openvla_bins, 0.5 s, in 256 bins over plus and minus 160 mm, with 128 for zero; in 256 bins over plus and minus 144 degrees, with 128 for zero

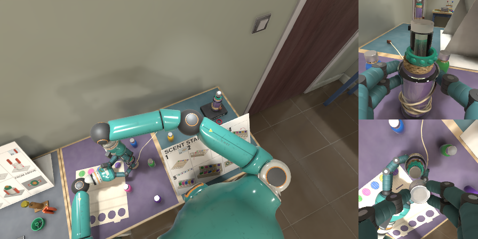R -248 159 858, 4 49 87, 94 28 -20, 20, tips 0 -18 144, 12 19 146, -12 19 146. L -246 204 970, 80 -38 46, 58 70 -42, 43, tips 0 29 145, 12 -31 146, -12 -29 147. Base. Camera 1022, -3 -49 -87

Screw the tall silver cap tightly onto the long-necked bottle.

127 132 128 128 127 126 11 128 128 128 128 127 127 128 127 127 128 128 128 128 128 128 57 128 128 128 128 128 128 128 128 128 128 128 128
